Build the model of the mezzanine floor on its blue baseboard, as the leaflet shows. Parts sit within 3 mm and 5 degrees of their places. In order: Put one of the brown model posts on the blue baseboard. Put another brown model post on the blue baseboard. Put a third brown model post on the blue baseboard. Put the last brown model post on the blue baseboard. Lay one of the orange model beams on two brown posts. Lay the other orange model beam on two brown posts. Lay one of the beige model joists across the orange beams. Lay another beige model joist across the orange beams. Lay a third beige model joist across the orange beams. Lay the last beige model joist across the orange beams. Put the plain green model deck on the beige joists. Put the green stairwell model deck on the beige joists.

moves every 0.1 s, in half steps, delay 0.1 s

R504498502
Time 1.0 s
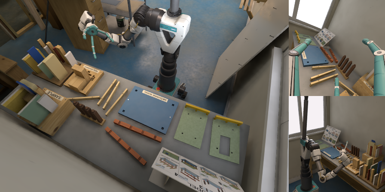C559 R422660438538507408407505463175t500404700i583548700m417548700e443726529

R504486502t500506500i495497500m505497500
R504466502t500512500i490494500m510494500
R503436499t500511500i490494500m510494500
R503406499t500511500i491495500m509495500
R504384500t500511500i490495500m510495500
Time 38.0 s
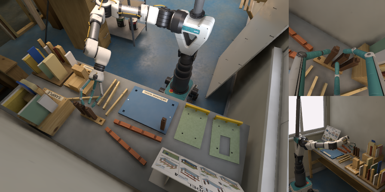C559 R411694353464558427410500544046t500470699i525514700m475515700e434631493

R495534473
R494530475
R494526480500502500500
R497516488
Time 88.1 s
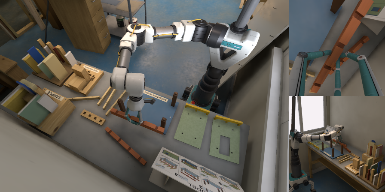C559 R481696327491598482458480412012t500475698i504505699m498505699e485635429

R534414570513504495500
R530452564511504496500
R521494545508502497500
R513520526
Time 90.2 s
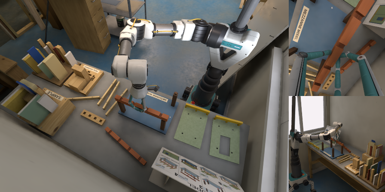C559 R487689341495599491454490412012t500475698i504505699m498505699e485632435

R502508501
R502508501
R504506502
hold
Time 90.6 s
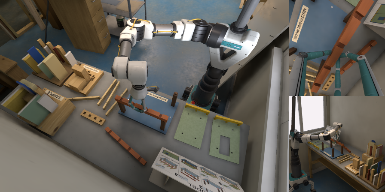C559 R487690341495599491454490412012t500475698i504505699m498505699e485633435

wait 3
R504500500t500530489i466478479m535477478
Rt500510497i488492494m513492494
Rt500499500i501500500m499500500
Rt500499500i501500500m499500500
Rt500499500i501500500m499500500
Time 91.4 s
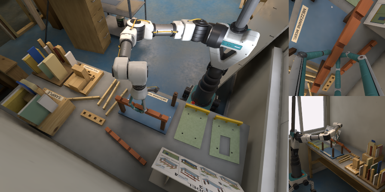C559 R487691341495599491454490412017t500473698i506507699m495507700e485633435

R502498501t500499500i501500500m499500500
Rt500495500i506503500m494502499
Rt500487501i519508500m482507499
Ri519509500m478509500
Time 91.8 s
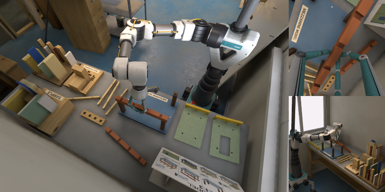C559 R487691341495599491455490412033t500465699i515511699m487510699e485633435

Rt500495500i512505500m486506500
Rt500502500
Rt500504500
Rt500504500
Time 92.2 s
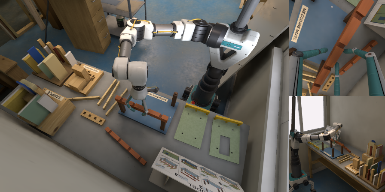C559 R487691341495599491454490412053t500462699i526516699m473516699e485633435

Rt500504500
Rt500504500
Rt500504500
hold
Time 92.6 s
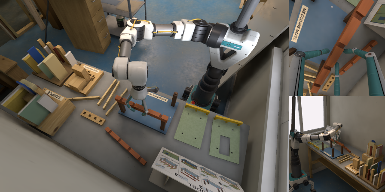C559 R487691341495599491454490412050t500467699i526516699m473516699e485633435

R504488502t500501500i499499500m500499500
R504470502t500504499i493496499m506496499
R504452502t500501500i500499500m500499500
R504438500i502501500
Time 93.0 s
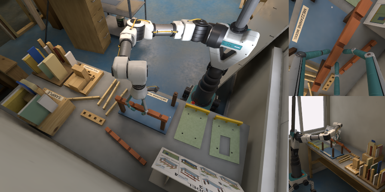C559 R487688341495599491454490412042t500471699i523513699m476513699e485632435

R497438488497502501500m497502501
R482446468494506504500
R465466442491508505500e514480460
R451492418488512508500
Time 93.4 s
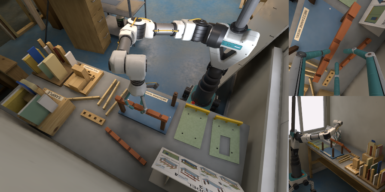C559 R484679337494599489453487413048t500470699i526515699m473515700e486629431

R445522404485514509500
R443552404482514511500
R445572409482514511500
R451588416481514513500
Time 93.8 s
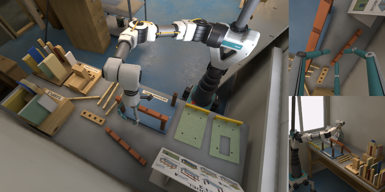C559 R476684323489598483448479417048t500470699i526515699m473515700e488629424

R457598425481516513500
R463608432481516513500
R468612444483514512500
R472614454483512512500
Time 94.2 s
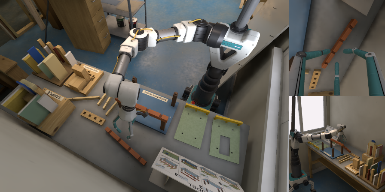C559 R467700310481595475443468424048t500470699i526515699m473515700e489636418

R480602467487510509500
R486584478
R492556488
hold
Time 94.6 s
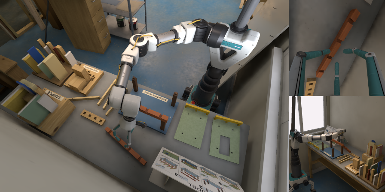C559 R463717304475592470440461430048t500470699i526515699m473515700e489644415

hold
R503500499499500502500
hold
hold
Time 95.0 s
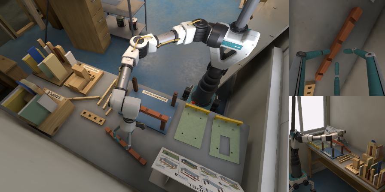C559 R463719304474592470441461430048t500470699i526515699m473515700e489645415

R501512498
R498528495
R497542492499500502500
R495546491
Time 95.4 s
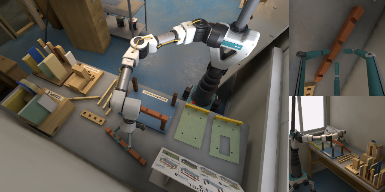C559 R462722303474592470441460430048t500470699i526515699m473515700e489647414

R497542492
R498534495
R499522497
hold
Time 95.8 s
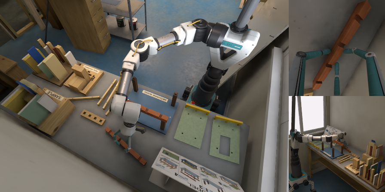C559 R461729302474592470441460430048t500470699i526515699m473515700e490650413

hold
R504498502t500502500i498499500m503498499
Rt500504500i496498500m505497500
Rt500504500
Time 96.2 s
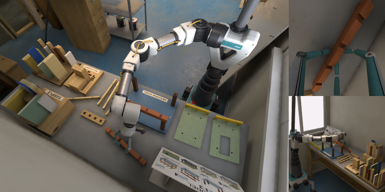C559 R461729302474592470441460430045t500471699i525514699m475514699e490650413

Rt500504500i496498500m504498500
Rt500504500i497498500m505497500
Rt500499500i496497500
Rt500499500m504497500
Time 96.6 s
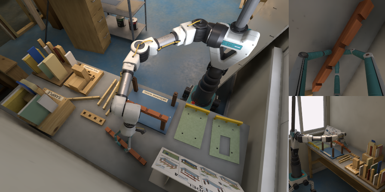C559 R461729302474592470441460430035t500474699i520512699m481512700e490650413

Ri496497500m505496500
Ri496497500m505497500
Ri496497500m505496499
Ri496497500m505496499
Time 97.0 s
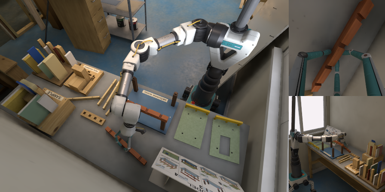C559 R461729302474592470441460430029t500473699i516510700m486509700e490650413

Ri496497500m505496499
Ri495497500m505496500
Ri495497500
Ri495496500m505496500
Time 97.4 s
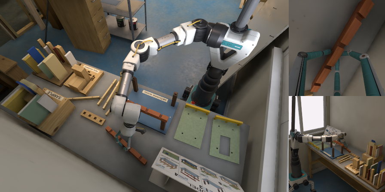C559 R461729302474592470441460430023t500472700i511508700m490507700e490650413

Rt500501500i495496499m506495499
Ri494495499m506495499
Rt500501500i494496499m506495499
Ri495496499
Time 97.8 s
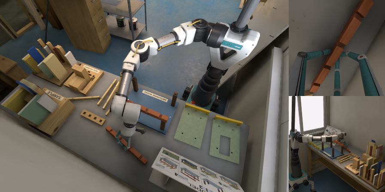C559 R461729302474592469441460430017t500471700i507505700m494505701e490650413

Rt500508498i491493496m510493495
Rt500524492i474483485m527483484
Rt500538485i459475472m542474471
Rt500541483i455473468m545472467
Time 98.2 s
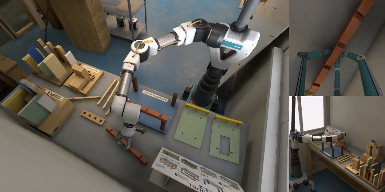C559 R461729302474592470441460430012t500474698i504505699m497504699e490650413

Rt500539485m544472468
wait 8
R504494502
hold
hold
R504476502
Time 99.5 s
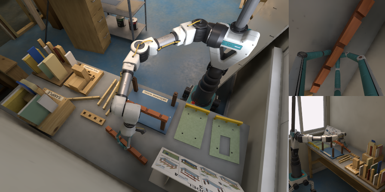C559 R461729302474592469441460430012t500475698i504505699m497505699e490650413

R504454502
R504420502503498497500
R505394504506494496500
R507372510510492493500e509446491
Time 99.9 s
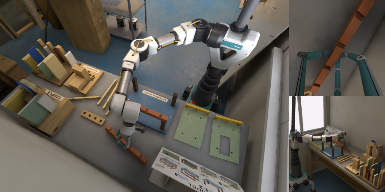C559 R461722302474592470441461429012t500475698i504505699m497505699e490646413

R511362518510490492500e509438491
R519360531510488492500e505438502
R528364546512488492500
R536376560512488492500
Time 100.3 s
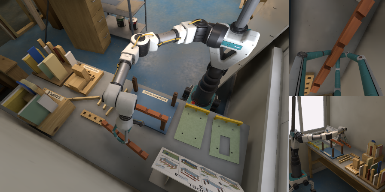C559 R463704304479594473443466425012t500475698i504505699m497505699e491639413

R544388573513488491500
R552406588515488491500
R557420601515488491500
R564440611514488493500
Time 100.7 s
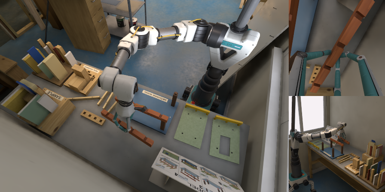C559 R470685317486597479448475419012t500475698i504505699m497505699e489629421

R568454617514488493500
R570470622514488493500
R571482623514490493500
R572490625512492492500e483506589
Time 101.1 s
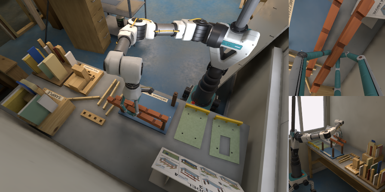C559 R479678333490598484452481414012t500475698i504505699m497505699e486628431

R572496625510494493500
R572498625506496496500
R574500626
R574502626503498499500
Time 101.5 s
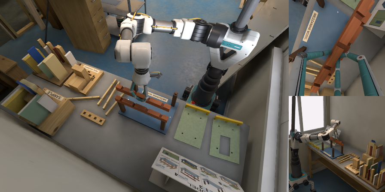C559 R492678355493599489455487412012t500475698i504505699m497505699e484630450

R573506624
R567514614
R557518596e503526580
R540528567e503522561
